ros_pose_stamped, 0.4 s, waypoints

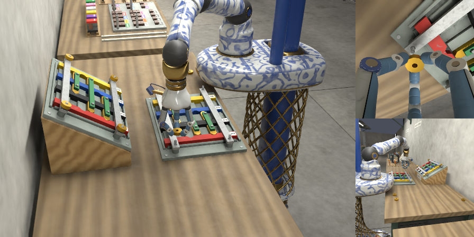R 401 522 93, -1 -1 -100, -94 -34 1, 22, tips 0 -18 146, 16 10 146, -18 10 146. Base. Camera 597 1616 784, -15 -85 -51, -98 18 0
pose: {position: {x: 0.4008, y: 0.5217, z: 0.0925}, orientation: {x: 0.819, y: -0.573, z: -0.004, w: 0.006}}
gripper: {position: 0.0223}
thumb: {thumb_x: 0.0000, thumb_y: -0.0183, thumb_z: 0.1459}
index: {index_x: 0.0158, index_y: 0.0097, index_z: 0.1461}
middle: {middle_x: -0.0180, middle_y: 0.0098, middle_z: 0.1459}
base: {forward: 0.0000, left: 0.0000, turn_left: 0.000}

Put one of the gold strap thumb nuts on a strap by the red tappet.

pose: {position: {x: 0.4015, y: 0.5246, z: 0.0905}, orientation: {x: 0.825, y: -0.565, z: -0.006, w: 0.001}}
gripper: {position: 0.0079}
thumb: {thumb_x: 0.0000, thumb_y: -0.0083, thumb_z: 0.1419}
index: {index_x: 0.0018, index_y: 0.0037, index_z: 0.1401}
middle: {middle_x: -0.0030, middle_y: 0.0018, middle_z: 0.1389}
base: {forward: 0.0000, left: 0.0001, turn_left: 0.000}
